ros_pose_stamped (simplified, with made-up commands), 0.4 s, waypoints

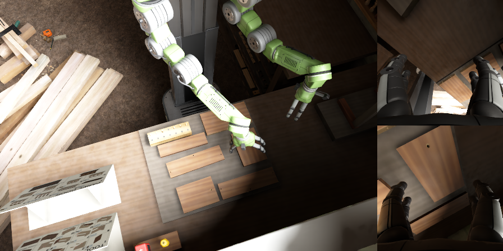R 564 69 909, 14 25 -96, 35 89 28, 126, tips 18 -74 147, 18 74 147, -18 74 147, -18 -74 147. L 463 328 1017, 0 0 -100, 74 -67 0, 126, tips 18 74 147, 18 -74 147, -18 -74 147, -18 74 147. Base. Camera 901 -286 2208, -37 9 -92, 29 96 -2
right_pose: {position: {x: 0.5639, y: 0.0686, z: 0.9093}, orientation: {x: 0.188, y: 0.972, z: 0.137, w: 0.044}}
right_gripper: {position: 0.1261}
right_thumb: {thumb_x: 0.0184, thumb_y: -0.0739, thumb_z: 0.1466}
right_index: {index_x: 0.0184, index_y: 0.0738, index_z: 0.1467}
right_middle: {middle_x: -0.0184, middle_y: 0.0737, middle_z: 0.1467}
right_ring: {ring_x: -0.0184, ring_y: -0.0738, ring_z: 0.1467}
left_pose: {position: {x: 0.4629, y: 0.3279, z: 1.0173}, orientation: {x: 0.914, y: 0.405, z: 0.000, w: 0.000}}
left_gripper: {position: 0.1261}
left_thumb: {thumb_x: 0.0184, thumb_y: 0.0740, thumb_z: 0.1466}
left_index: {index_x: 0.0184, index_y: -0.0741, index_z: 0.1465}
left_middle: {middle_x: -0.0184, middle_y: -0.0741, middle_z: 0.1465}
left_ring: {ring_x: -0.0184, ring_y: 0.0741, ring_z: 0.1465}
base: {forward: 0.0000, left: 0.0000, turn_left: 0.000}

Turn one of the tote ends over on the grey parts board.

right_pose: {position: {x: 0.5137, y: 0.0935, z: 0.8796}, orientation: {x: -0.015, y: 1.000, z: -0.001, w: 0.000}}
right_thumb: {thumb_x: 0.0184, thumb_y: -0.0738, thumb_z: 0.1467}
right_index: {index_x: 0.0184, index_y: 0.0736, index_z: 0.1467}
right_middle: {middle_x: -0.0184, middle_y: 0.0736, middle_z: 0.1467}
right_ring: {ring_x: -0.0184, ring_y: -0.0736, ring_z: 0.1467}
left_pose: {position: {x: 0.4623, y: 0.3272, z: 1.0183}, orientation: {x: 0.914, y: 0.405, z: 0.000, w: 0.001}}
base: {forward: -0.0001, left: 0.0000, turn_left: 0.000}
